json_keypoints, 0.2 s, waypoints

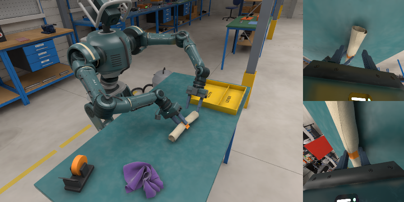R 530 -43 38, 64 17 -75, -77 4 -64, 31. L 541 63 77, -2 -49 -87, 100 -6 1, 55. Base. Camera 846 -793 693, -48 70 -53, 84 54 -5
{"right": {"points": [453.0, -63.1, 127.7, 549.3, -44.4, 54.0, 510.2, -42.2, 21.1]}, "left": {"points": [544.1, 122.3, 181.1, 578.8, 61.1, 76.9, 504.1, 65.4, 76.4]}, "base": [0.0, 0.0, 0.000]}

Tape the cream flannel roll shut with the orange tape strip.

{"right": {"points": [452.1, -62.9, 127.8, 545.1, -43.9, 51.6, 513.7, -42.2, 24.9]}, "left": {"points": [543.8, 118.4, 174.1, 579.7, 57.0, 70.2, 503.6, 61.3, 69.4]}, "base": [-0.1, 0.0, 0.000]}
